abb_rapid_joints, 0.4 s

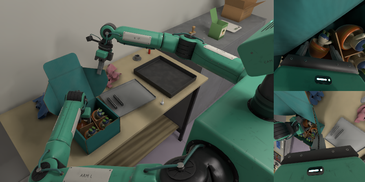R joints 86 8 -78 52 -85 83 8, 751 26 272, -3 35 -94, 57 -76 -30, 3. L joints 61 33 -72 79 -117 79 1, 692 205 57, 14 -5 -99, -67 -74 -6, 76. Torso joints 695. Base. Camera 31 467 906, 52 -52 -68, -68 -74 4
T_ROB_R: MoveAbsJ [85.9,7.7,-77.7,51.7,-84.6,83.4,7.7], vmax, fine, tool0;
T_ROB_R: g_MoveTo 2.7;
T_ROB_L: MoveAbsJ [61.3,33.2,-72.3,79.3,-117.2,78.6,1.3], vmax, fine, tool0;
T_ROB_L: g_MoveTo 75.8;
Set_torso [695.4];
Set_base [0.0,0.0,0.0];

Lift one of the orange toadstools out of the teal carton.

T_ROB_R: MoveAbsJ [85.8,7.7,-77.6,51.7,-84.5,83.2,7.7], vmax, fine, tool0;
T_ROB_R: g_MoveTo 4.2;
T_ROB_L: MoveAbsJ [61.0,34.3,-71.6,80.9,-117.3,77.3,1.7], vmax, fine, tool0;
T_ROB_L: g_MoveTo 67.9;
